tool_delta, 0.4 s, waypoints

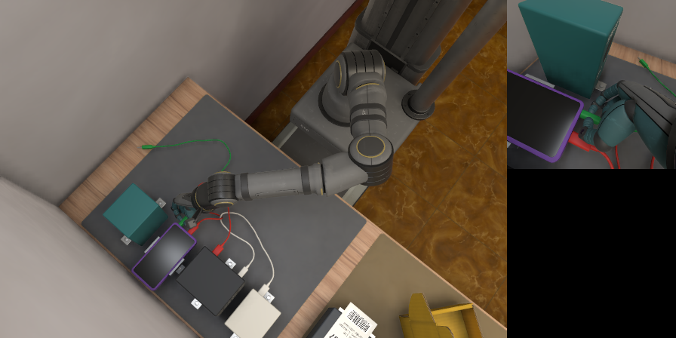R -157 1118 205, -13 84 -53, -69 31 65, 0, tips 14 29 90, 16 47 92, 5 38 53. Base. Camera 1158, 1 96 30, 100 -1 0

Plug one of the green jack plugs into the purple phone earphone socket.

R501500500500500500508t500494500i499507499m500499503 B500500500
